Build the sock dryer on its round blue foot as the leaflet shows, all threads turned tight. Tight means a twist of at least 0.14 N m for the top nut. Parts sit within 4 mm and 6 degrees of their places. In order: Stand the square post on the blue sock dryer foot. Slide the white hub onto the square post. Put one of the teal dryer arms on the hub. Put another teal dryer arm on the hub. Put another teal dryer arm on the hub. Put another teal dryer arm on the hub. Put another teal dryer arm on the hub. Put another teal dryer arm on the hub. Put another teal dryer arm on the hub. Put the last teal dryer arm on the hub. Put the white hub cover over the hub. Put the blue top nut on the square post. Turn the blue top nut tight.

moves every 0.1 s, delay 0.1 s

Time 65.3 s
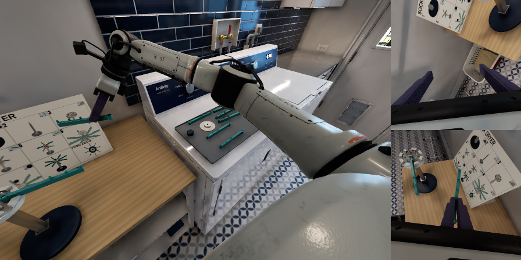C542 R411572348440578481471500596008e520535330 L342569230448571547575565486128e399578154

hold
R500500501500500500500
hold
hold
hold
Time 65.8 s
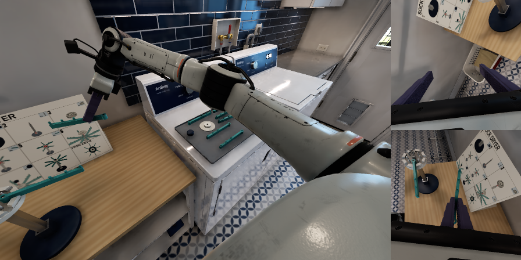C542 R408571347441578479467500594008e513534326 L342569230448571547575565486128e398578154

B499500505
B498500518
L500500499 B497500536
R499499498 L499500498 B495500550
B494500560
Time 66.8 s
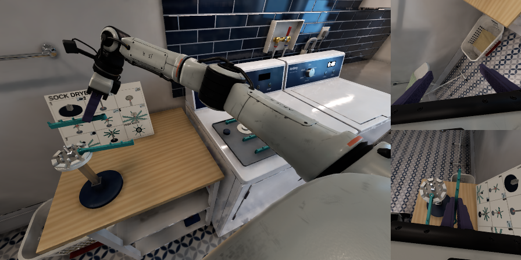C542 R408571347441578479467500594008e514533326 L342568230448571547575565486128e398578157

R502501501 L500500502 B499500511
R502500502 L500500503
hold
hold
R500500499
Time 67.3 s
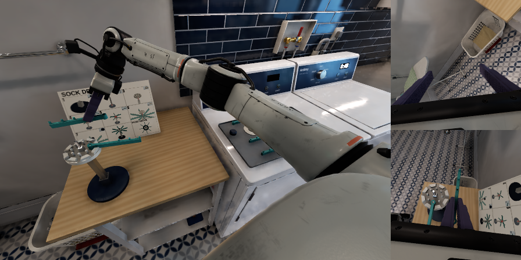C542 R408571347440577479467500594008e513534326 L341569230448571547575565486128e398578154

hold
hold
R499500499
R494500492
R487500482500500501500
R479500471
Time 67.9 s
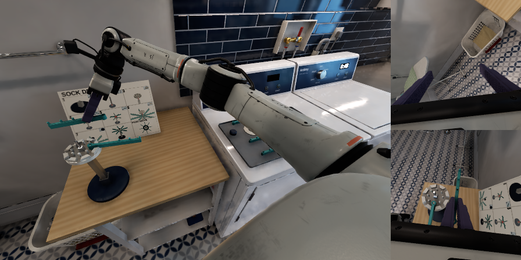C542 R407571345440577479467500594008e513534326 L341569230448571547575565486128e398578154

R472500463499500502500
R470500460499500503500
R472502462
R478508471
R486514482500500501500
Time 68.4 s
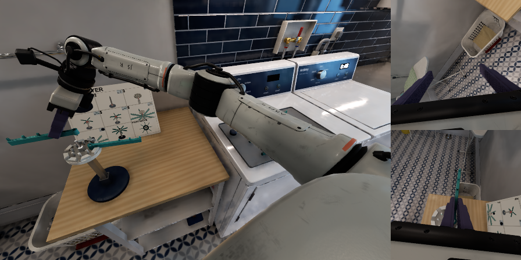C542 R393572326438575478467500594008e506535321 L341569230448571547575565486128e398578154

R494516492
R499514498
R500510500
R500507500
R500503500
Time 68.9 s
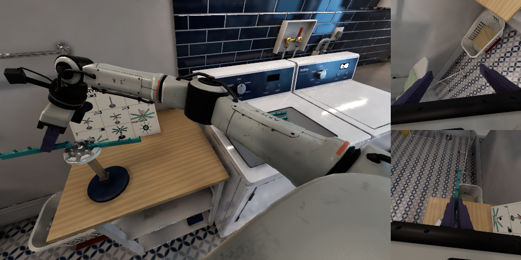C542 R389579321437575478467500594008e504539320 L341569230448571547575565486128e398578154

hold
hold
R500502500
R500505500
R500508500
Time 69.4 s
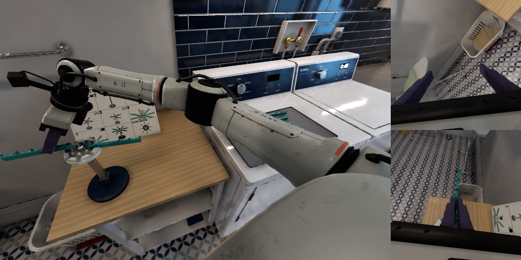C542 R389581321437575478467500594008e504539320 L341569230448571547575565486128e398578154

R500507500
R500504500499500500500
hold
hold
hold
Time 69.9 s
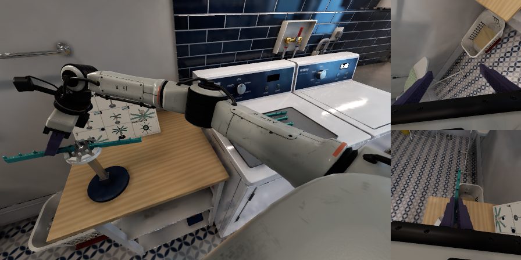C542 R389583321437575478467501594008e504541320 L341569230448571547575565486128e398578154

R500504499500500500514
R499506499
R499505500
R500501500
hold
hold
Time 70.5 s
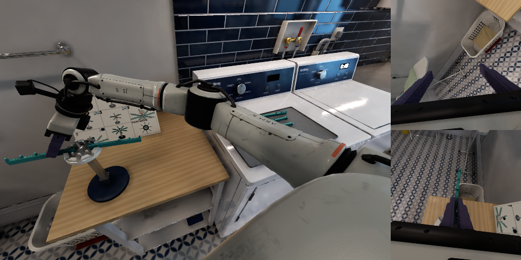C542 R389585321437575478467501594008e504542320 L341569230448571547575565486128e398578154

hold
hold
hold
hold
hold
